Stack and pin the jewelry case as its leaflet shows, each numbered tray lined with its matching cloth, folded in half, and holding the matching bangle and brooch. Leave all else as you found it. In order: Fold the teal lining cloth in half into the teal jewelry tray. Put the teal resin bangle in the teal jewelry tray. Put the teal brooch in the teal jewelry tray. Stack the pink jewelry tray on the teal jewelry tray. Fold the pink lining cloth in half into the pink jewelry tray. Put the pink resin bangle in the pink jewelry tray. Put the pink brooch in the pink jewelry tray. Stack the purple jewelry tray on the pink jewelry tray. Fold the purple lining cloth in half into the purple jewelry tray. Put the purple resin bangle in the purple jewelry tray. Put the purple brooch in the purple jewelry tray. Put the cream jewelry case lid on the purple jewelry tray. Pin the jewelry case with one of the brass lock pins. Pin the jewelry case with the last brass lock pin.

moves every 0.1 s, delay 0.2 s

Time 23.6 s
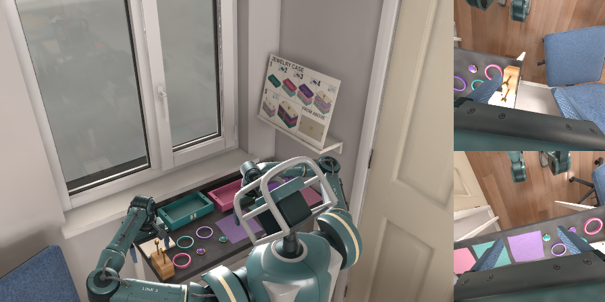C531 R513766560500600500416500446110e586721576 L425766514500600500416500446110e410722441

hold
B504501495
B513503484
B526505468
B538507453
B548508442
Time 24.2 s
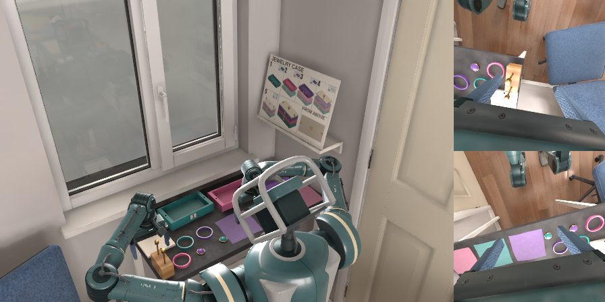C531 R514766565500600501413501451110e587721578 L424765523500600501413501450110e405722451

B554508434
B556509431
B555509432
B551508437
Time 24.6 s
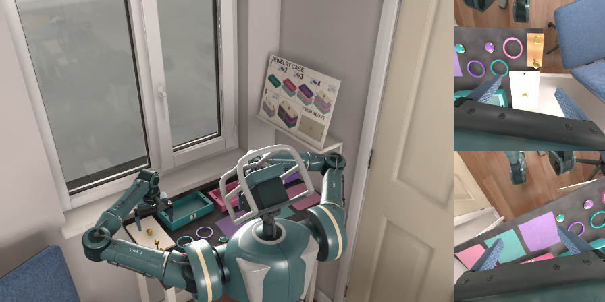C531 R520766586500600500405500468110e595721584 L424766562500600500405500467110e392722495

B543507446
B533506459
B521504473
B509501489
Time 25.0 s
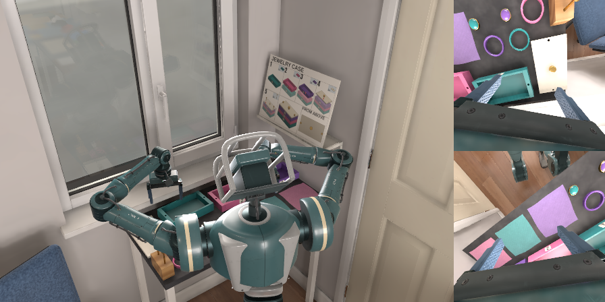C531 R529766602500600500401500484110e602721588 L430766595500600500401500484110e387722534

hold
hold
hold
hold
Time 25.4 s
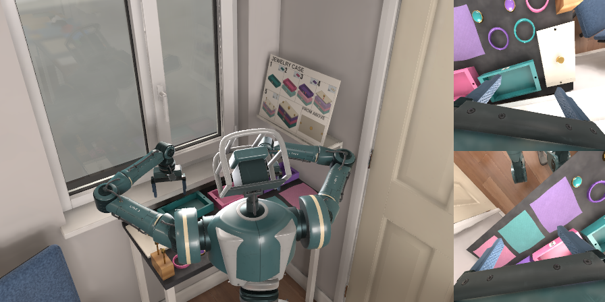C531 R530766604500600500401500486110e603721589 L431766599500600500401500485110e387722539

hold
R500500500500501500500 L501500500
R501501501500503500497 L502500500500501500497
R502502502500509500500 L505501501500502500500
R503502504500515500497 L507502501500503500497
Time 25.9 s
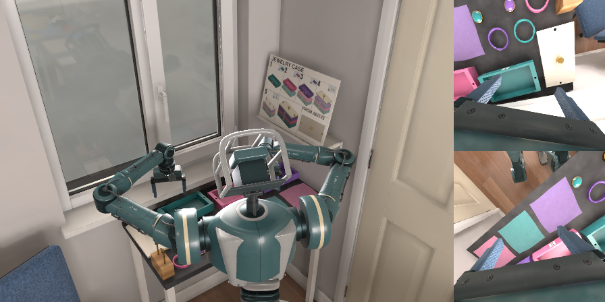C531 R530766604500600500401500487110e603721589 L431766599500600500401500485110e387722539

R503502505500518500500 L509502501500504500500
R503503505500519500500 L510502502500505500500
R504503505500519500500 L511502502500505500500
R504503505500519500495 L511502502500505500495
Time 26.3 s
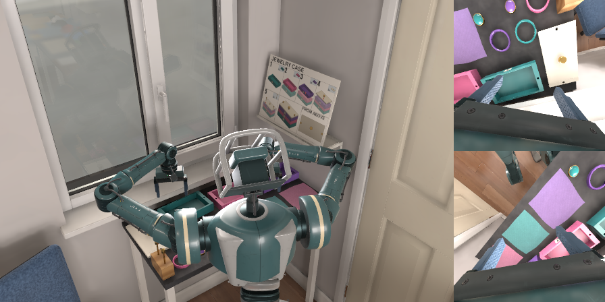C531 R531767606501600500400501509104e604722589 L435766599500600500400500491104e388722541

R504503505500519500500 L510502501500505500500
R503503505500519500497 L510502501500505500497
R503503505500520500500 L510502502500505500500
R504503505500520501497 L510503502500504500497
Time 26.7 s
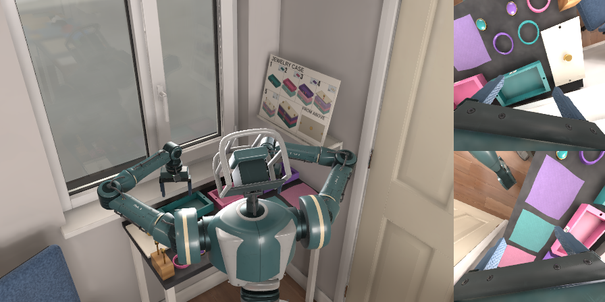C531 R533768608501600500407501538096e605722588 L439767600500600500400500498096e390722544

R504503505500519501500e504497497 L510503502500504500500
R504503504500519500500 L511502501500505500500
R503503504500519500500 L511502501500505500500
R504503505500519500495 L510502502500505500495
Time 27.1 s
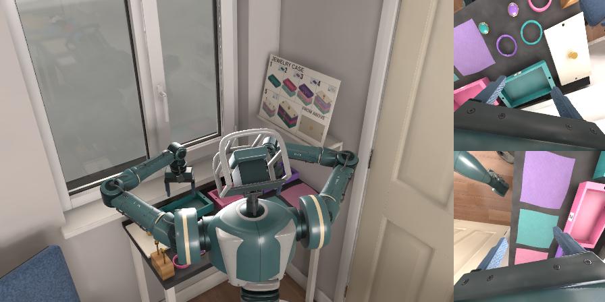C531 R535770610500600500423500563093e606721587 L444768601500600500400500505093e392722547

R504503505500519500500 L510502502500505500500
R504503505500520500497 L510502502500504500497
R504504505500520500500 L510502502500504500500
R504503505500519500497 L510502502500505500497
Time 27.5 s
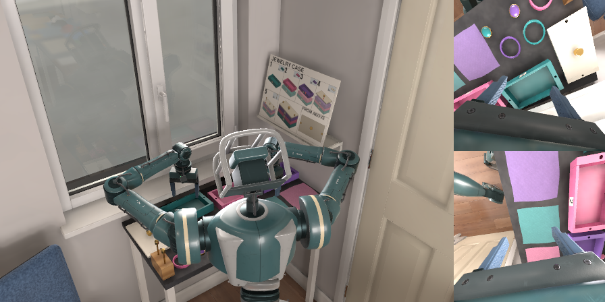C531 R536771612500600500441500581088e607722587 L448769601500600500401500512088e393722549

R503503505500519500500 L511502501500505500500
R503503505500519500500 L511502501500505500500
R504504505500519500500 L512503502500505500500e507496507
R505505505500519500496 L514503502500505500496
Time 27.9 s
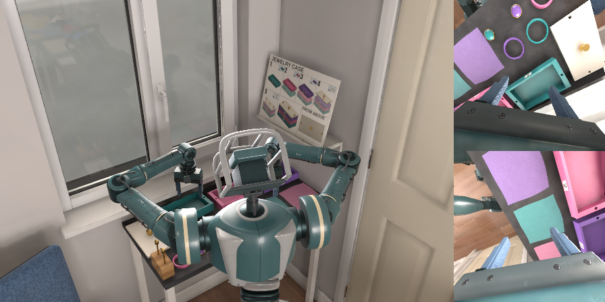C531 R538772614500600500468500595082e608722586 L452770602500600500402500519082e396722552

R505506505500519500500 L515503502500505500500
R504506506500520500500e501498499 L515504502500506500500
R504505506500520500500 L515504501500506500500
R504505505500519500496 L515503501500506500496
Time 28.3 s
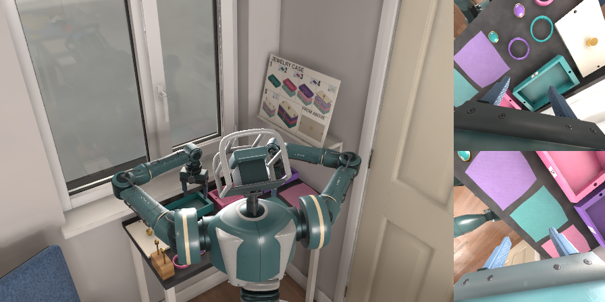C531 R540775617500600500500500600078e609722586 L459771603500600500404500527078e400721557

R505506505500519500500 L515503502500506500500
R505506505500519500497 L515503502500506500497
R505506505500519500500 L515504502500506500500
R504505506500519500500 L515504502500505500500
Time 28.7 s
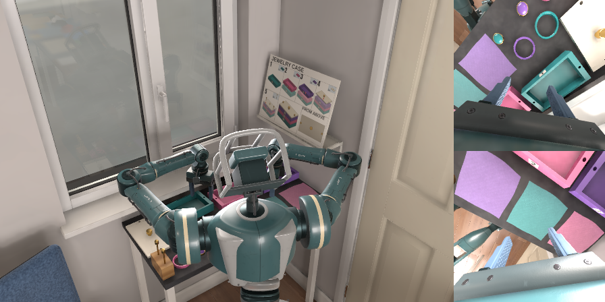C531 R542777619500600500529500596071e610723585 L466773603500600500407500536071e404722561

R504505506500520500500 L515503502500505500500
R504506506500519500496 L515503501500506500496
R505506505500519500500 L515503501500506500500
R505506505500519500500 L516504502500506499500
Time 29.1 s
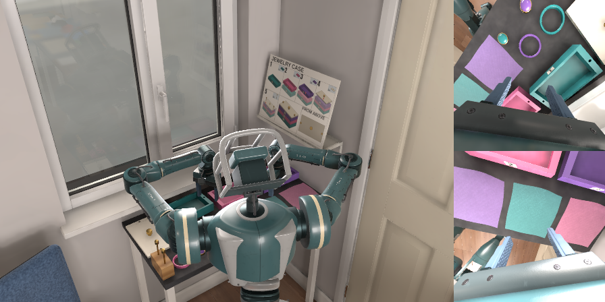C531 R544780621500600500556500583068e610724585 L472774604499600500410500544068e409722565

R505506505500520500500 L516503502500505499500
R504506506499520500496 L515503502500505500496
R504505506499519500500e501498499 L515503502500506500500
R504505505500519500500 L515504502500506500500
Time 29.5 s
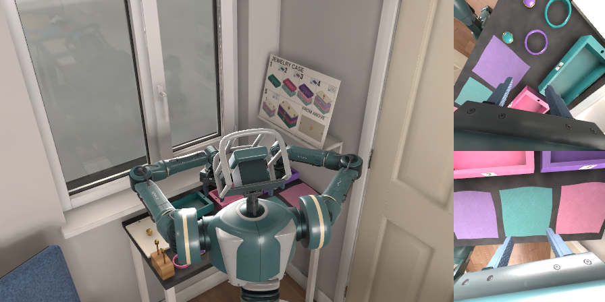C531 R546782624500600500578500563064e611725585 L479776605500600500414500551064e414723569

R504505505501519500500 L515504502501506500500e513498507
R505506505500519500495 L515504502501506500495
R504506505500519500500 L516505503500505500500
R503505504500519500500 L518508504500505500500
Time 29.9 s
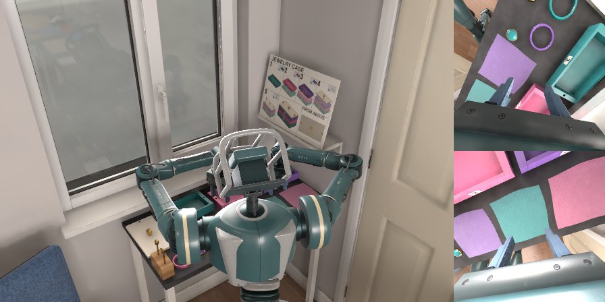C531 R548785626500600500593500538059e611725585 L486778606500600500419500559060e419723572

R503505504500519500500 L519509505500506500500
R503505504500518500500 L517508505500505500500
R502503502500511500500 L510505503500503500500
R501501500500504500497 L504502501500501500497
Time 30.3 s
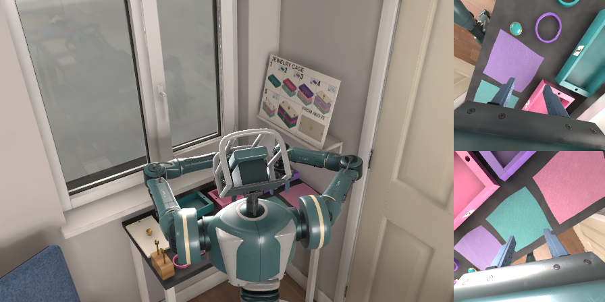C531 R549787628500600500600500510058e611726585 L494781608500600500424500565058e426725575

hold
hold
hold
hold
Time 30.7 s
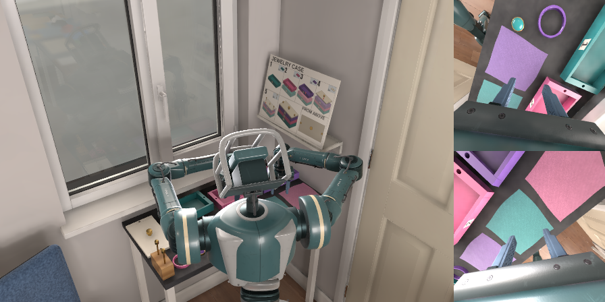C531 R550788628500600500600500503055e611726585 L495782608500600500425500567055e427725576

R500500500500501500500 L501500500
R500500501500503500500 L502501501500501500500
R501502502500508500500 L507503502500502500500
R502503502500512500497 L512506503500503500497
R503504503500515500500 L515507504500504500500
R503504503499517500500 L516508505500505500497
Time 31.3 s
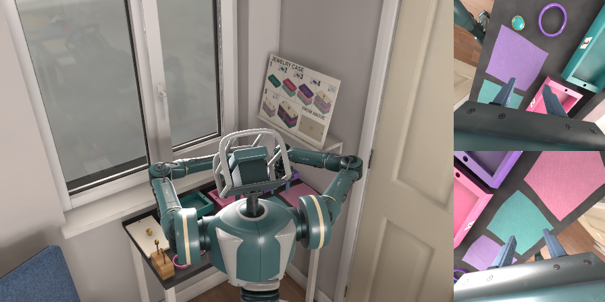C531 R550788629500600500600500494055e611726585 L498783609500600500427500568055e430726577

R502505503499517500500 L517508505500505500500
R502505503500517500496 L517508505500505500500
R502505503500517500500e500498500 L517507504500505500500e515501503
R503504503500517500500 L516507504501505500496
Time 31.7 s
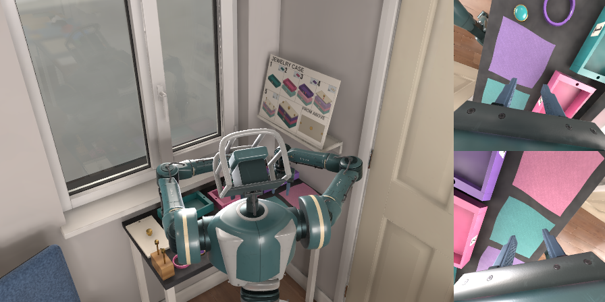C531 R551790630500600500595500470049e611727585 L505786611500600500432500573050e437728579

R502503503500517500500 L516507505501505500500
R503505503500517500496 L517508505500504499500
R503505503500517500500 L517508505500504499500
R503504503500517500500 L517508504500505500496
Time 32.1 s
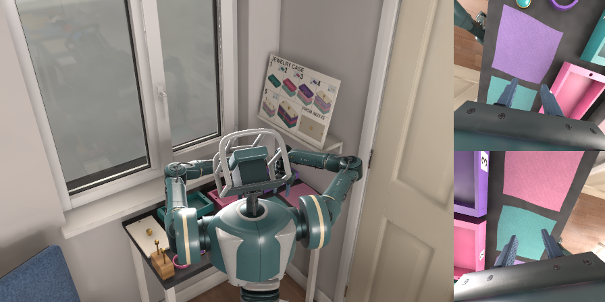C531 R552791631500600500586500449048e611727585 L511789612499600500437499577046e443729581

R502504503500517500500 L516507504500505500500
R502505503499516500496 L516508505500505500500
R502506503499516500500 L516509505500504500500
R502508503500515500500 L516512504500504500500
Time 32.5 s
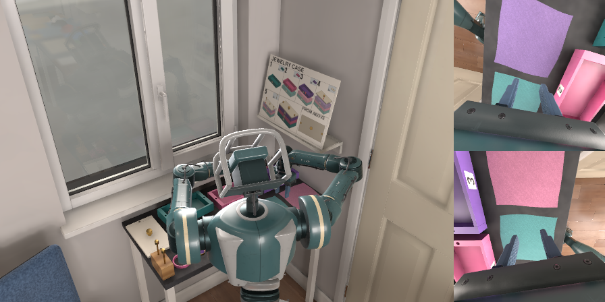C531 R553794633500600500568500427041e611728585 L519793614500600500443500582042e452733582

R502515502500510499500 L515517504
R501521501500505499500 L512522504500502500497
R500517500 L508517503
R500509500 L504509502
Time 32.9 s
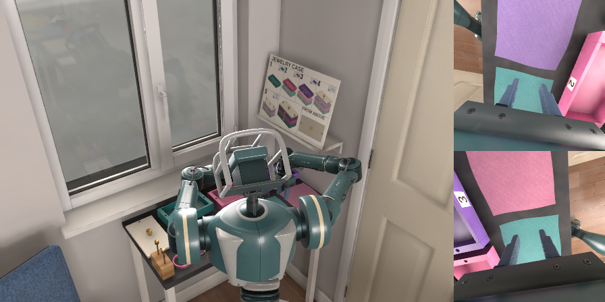C531 R554799634501600499553499415040e611731586 L526799616500600500447500585042e460737582

hold
R500501500 L500501500
hold
hold
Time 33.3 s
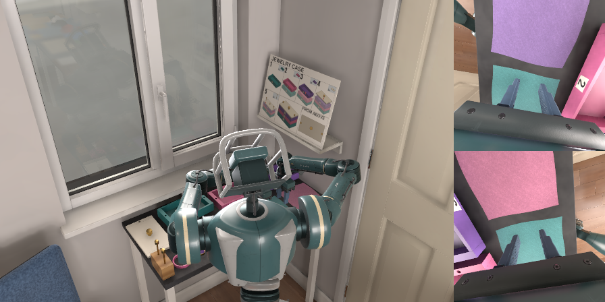C531 R554803634501600500553500415040e610732586 L527803617500600500448500585039e461739582

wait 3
R500501500 L500502500
R500504500 L500504499e500499500
R500507500500500501500 L501507498e501500500
R500509501e500501500 L502508498
R501509501 L501509499
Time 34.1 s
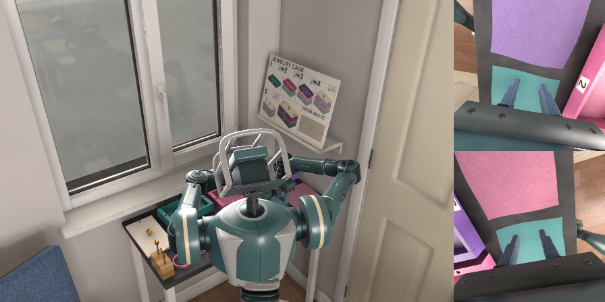C531 R554804634500600500553500415040e611733586 L527804617500600500447500585039e461739582

R500508501500501500500 L501509499
R501509500 L501508499
R500506500 L501505499
R500502500
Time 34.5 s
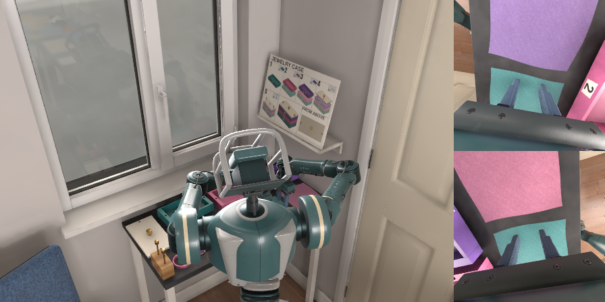C531 R554808634500600500552500415040e610733587 L528808616500600500448500585039e462741582

R500500500
L500500500
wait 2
R500501500 L500501500
R500502500 L500502500
R500503500 L500503500
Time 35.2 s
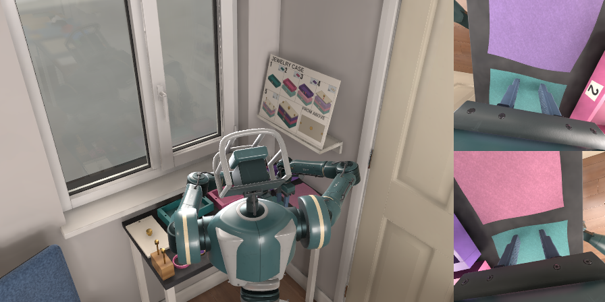C531 R554809634500600500552500415040e610734587 L528809616500600500448500585039e462741582

R500504500 L500504500
R500504500 L500504500
R500504500 L500503500
R500504500 L500504500501500500500
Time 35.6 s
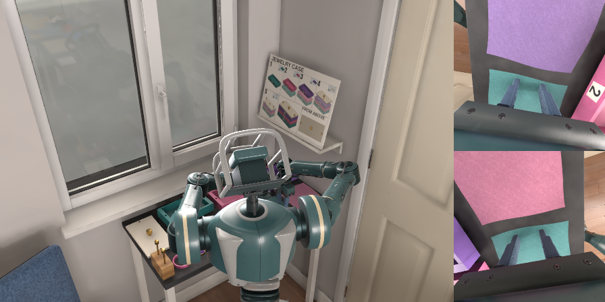C531 R554810634500600500552500415040e610734587 L528810616500600500448500585039e462742582

R500504500
hold
L500503500
hold
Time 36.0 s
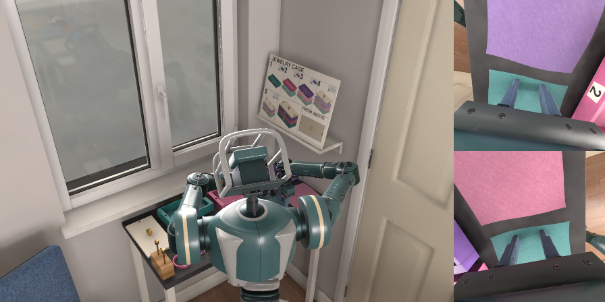C531 R554810634500600500552500415040e610734587 L528810616500600500448500585039e462742582

hold
hold
L500504500499500500500
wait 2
L500503500
hold
R500503500500500501495 L500503500500500500496
hold
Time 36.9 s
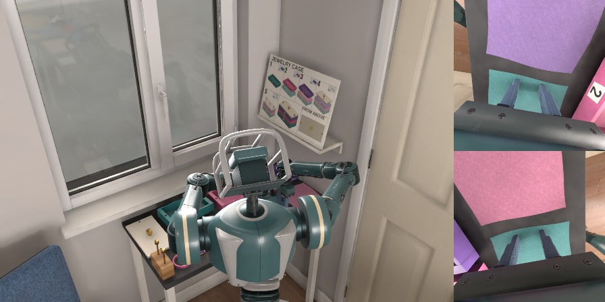C531 R554810634500600500552500415040e610734587 L528810616500600500448501585039e462742582

R500504500 L500504500
hold
R500504500500500500494 L500503500500500500494
hold
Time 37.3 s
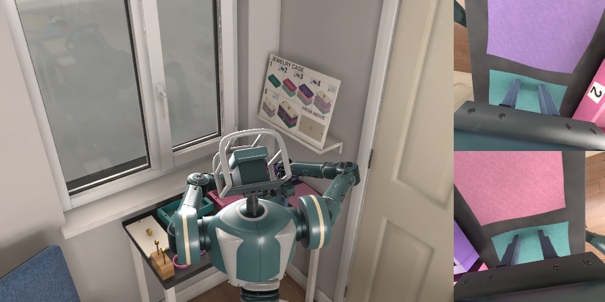C531 R554810634500600500552500415036e610735587 L528810616501600500448501585036e462742582

L499504501
R500503500
R500503500500500500494 L499504501500499500494
L499503501
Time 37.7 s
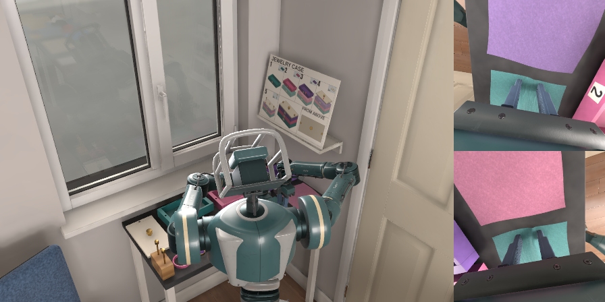C531 R555810634500600500552500415031e610735587 L528810616501600500448501585031e462742582

R500504500
hold
R500504500500500501494 L500504500500500500494
hold
hold
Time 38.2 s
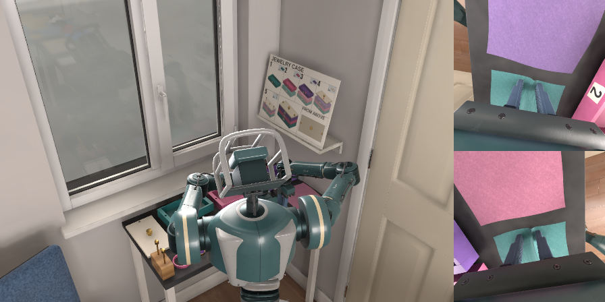C531 R554810634500600500552500415023e610734587 L528810616501600500447501585023e462742582

hold
R500504501500499500494 L499503500499500500494
hold
R500503501500500500500 L500504500
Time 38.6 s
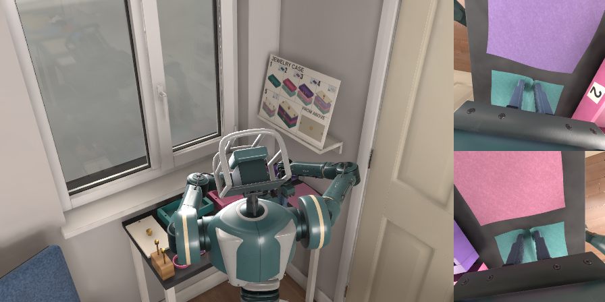C531 R554810634500600500552500415018e610735587 L528810616501600500447500585017e462742582

hold
R500504500500500500495 L500504500500501501495
hold
L500503499500500500500
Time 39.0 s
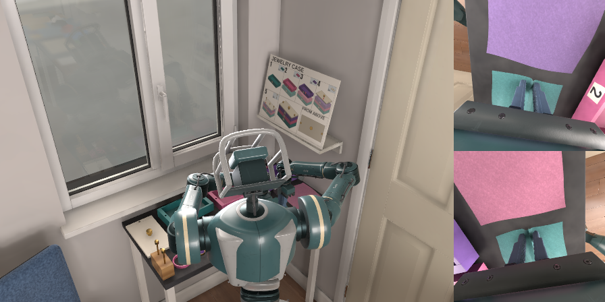C531 R554810634500600500552500415012e610735587 L528810616501600500447500585012e462742582

L500503499500500500497
R500504500500500501496 L500504499499500500496
hold
R501504500499500500500
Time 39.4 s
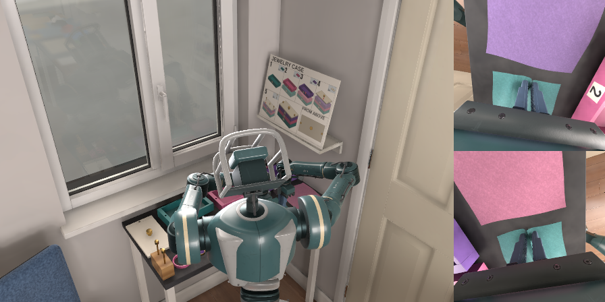C531 R554810634500600501552501415009e610734587 L528810616501600500447500585006e462742582

hold
L499503499500500500495
hold
hold
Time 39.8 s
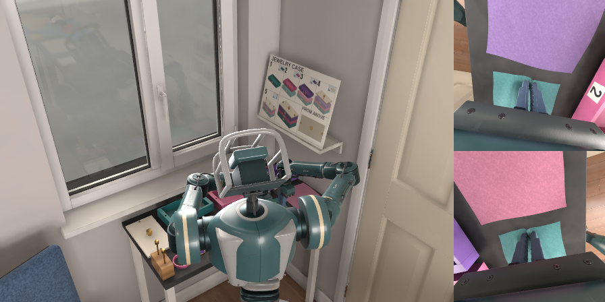C531 R554810634500600500553500415008e610735587 L528810616501600500447500585002e462742582

L500504499
hold
hold
hold
hold
hold
hold
hold
hold
hold
hold
hold
hold
hold
hold
hold
hold
hold
hold
hold
hold
hold
hold
R501505500
hold
R501504500
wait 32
R500501501
hold
hold
R501501500500500500495
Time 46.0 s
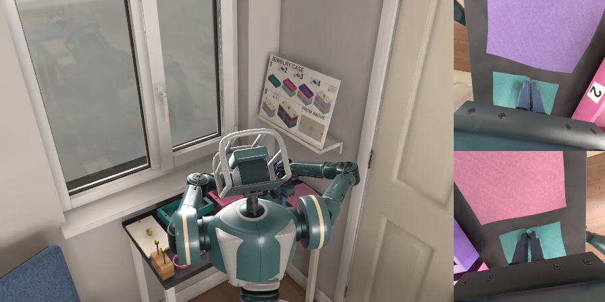C531 R554810634500600500553500415007e609735587 L528810616501600500447500585002e462742582

R500500500
hold
hold
hold
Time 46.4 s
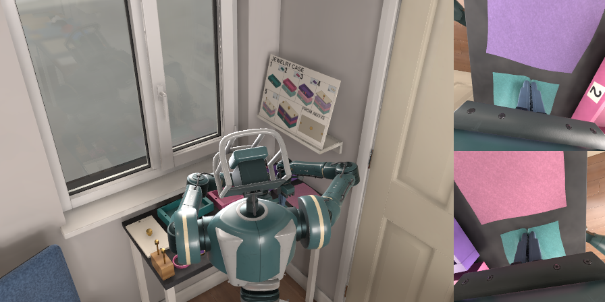C531 R554810634499600500553500415002e610735587 L528810616501600500447500585002e462742582

hold
R501501501500500500510
R501501501500500500505
R500501500500500500495
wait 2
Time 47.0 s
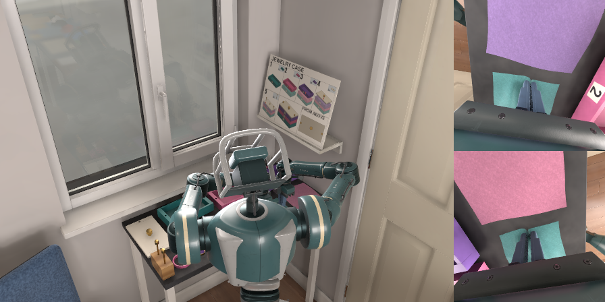C531 R554810634499600500553500415006e610735587 L528810616501600500447500585002e462742582

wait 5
R501502500 L500502499
R502502499 L500501499
R502497499 L500496499
R502492499 L500491499
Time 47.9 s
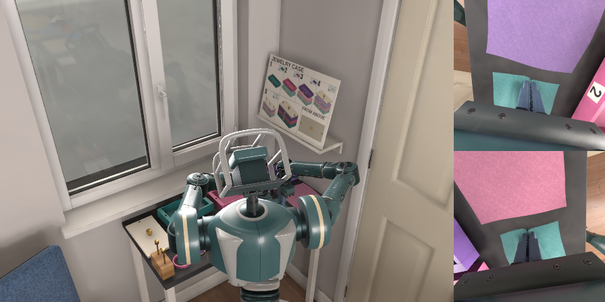C531 R554810634499600500553500415002e610735587 L528810616501600500447500585002e462742582

R501487500 L499487500
R500485500 L499486500500500501500
R500484501 L500486500
R500485501500500499500 L500485500
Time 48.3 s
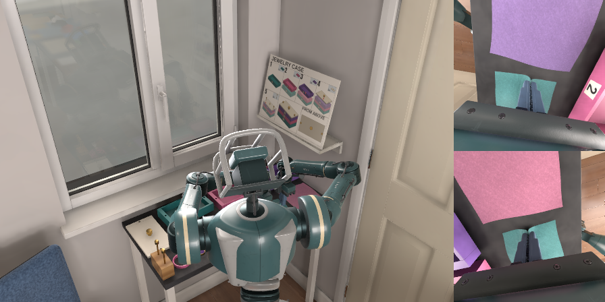C531 R555806634499600500553500415002e611733586 L528806616501600500447500585002e461740582

R500486500 L499485500
R499486499 L498486500
R498486499 L497487499
R497486498 L496486498
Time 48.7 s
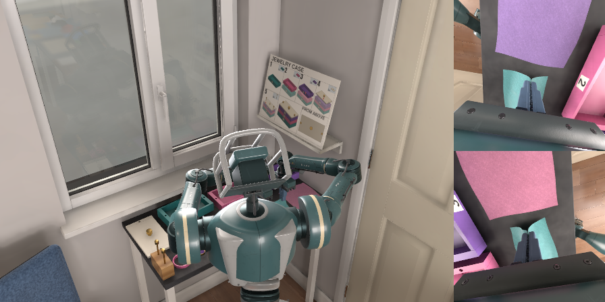C531 R554800634500600500553500415002e611730586 L528799616500600500447500585002e461736582

R496486498 L495486498
R495486498 L495486498
R495487498 L495487497
R495487498 L495487497e496488500
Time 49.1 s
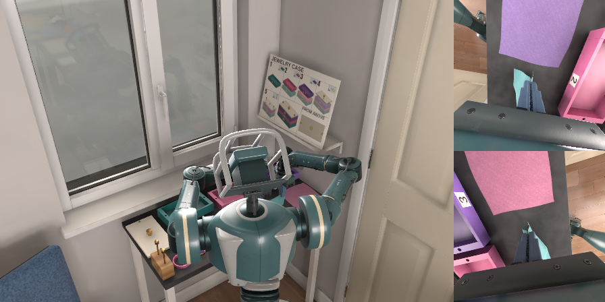C531 R553794633500600500553500415002e611728586 L526793615500600500447500585002e458733582

R496487498 L495487498e497489500
R496489498 L495489498
R497493499 L497492498
R499496499
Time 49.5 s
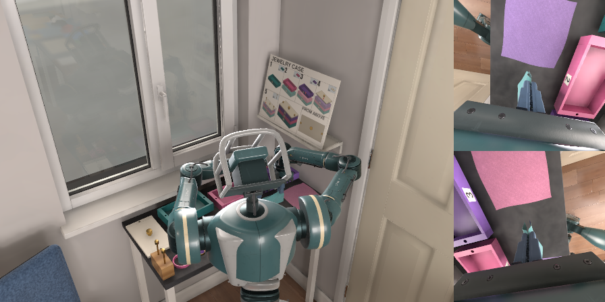C531 R551788632500600500552500415002e610726586 L524788614500600500447500585002e456729582

L500499500
hold
hold
hold
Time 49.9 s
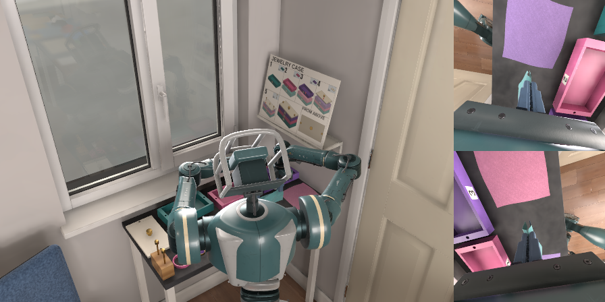C531 R550786631500600500552500415002e610725586 L524786614500600500447500585002e455729582

hold
hold
hold
hold
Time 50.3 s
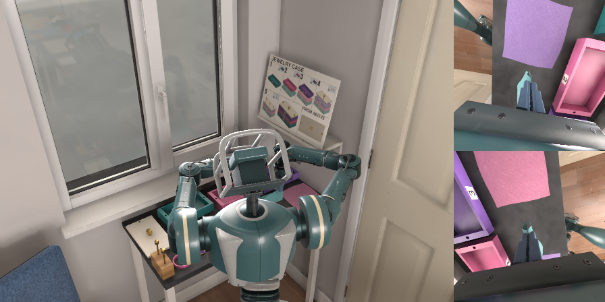C531 R550786631500600500552500415002e610725586 L524786614500600500447500585002e455729582

hold
hold
hold
hold
